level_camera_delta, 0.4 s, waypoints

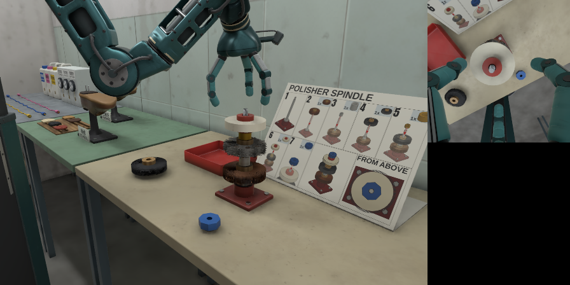R 66 119 717, 9 100 2, -34 5 -94, 112, tips 0 -64 152, 56 32 152, -56 32 152. Base. Camera 389, 0 31 95, 100 1 0

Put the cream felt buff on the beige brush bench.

R509540515498500510501t500500500i499500500m501500500 B500500500
